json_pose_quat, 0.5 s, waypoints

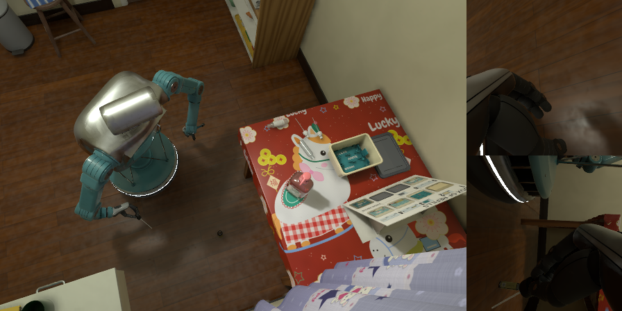R 200 -311 273, 76 0 -65, 17 97 19, 4, tips 15 36 124, 21 55 126, 3 55 125. L 185 317 205, 27 -7 -96, 93 -25 28, 42, tips 15 -18 124, 21 -75 125, 4 -75 125. Base. Camera 831 -341 2061, -16 34 -93, 87 49 3
{"right": {"position": [0.200, -0.311, 0.273], "rotation": [0.413, 0.119, 0.901, 0.052], "gripper": 0.004, "thumb": [0.015, 0.036, 0.124], "index": [0.021, 0.055, 0.126], "middle": [0.003, 0.055, 0.125]}, "left": {"position": [0.185, 0.317, 0.205], "rotation": [0.111, 0.786, 0.602, 0.086], "gripper": 0.042, "thumb": [0.015, -0.018, 0.124], "index": [0.021, -0.075, 0.125], "middle": [0.004, -0.075, 0.125]}, "base": [0.000, 0.000, 0.000]}

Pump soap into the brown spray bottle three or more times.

{"right": {"rotation": [0.412, 0.119, 0.902, 0.052], "gripper": 0.000, "thumb": [0.015, 0.048, 0.120], "index": [0.021, 0.045, 0.122], "middle": [0.004, 0.049, 0.122]}, "left": {"position": [0.186, 0.317, 0.204], "rotation": [0.112, 0.786, 0.603, 0.085], "gripper": 0.043}, "base": [0.003, 0.002, -0.075]}
